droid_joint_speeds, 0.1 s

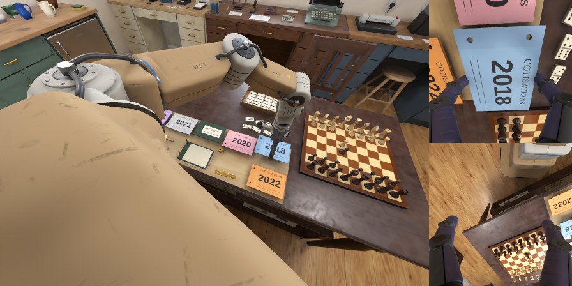R joints 132 37 -104 120 -84 34 81, 326 -250 351, 0 0 -100, 0 100 0, 126, tips 0 -74 146, 0 74 147. L joints 85 10 -114 57 -59 9 -10, 489 174 63, 6 -9 -99, 87 49 1, 99, tips 0 59 146, 0 -56 147. Torso joints 536. Base. Head 52 56. Camera 64 54 634, 34 44 -83, 79 -62 0

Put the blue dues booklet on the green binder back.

[0.00, 0.00, 0.00, 0.00, 0.00, 0.00, 0.00, 0.00, 0.000, 0.000, 0.000, 0.000, 0.000, 0.000, 0.22, 0.86, 0.25, 1.49, -0.25, -0.46, 0.45, 0.33, 0.000, 0.000, 0.000, 0.000, 0.000, 0.000, 0.000, 0.000, 0.000, 0.00, 0.00, 0.00]
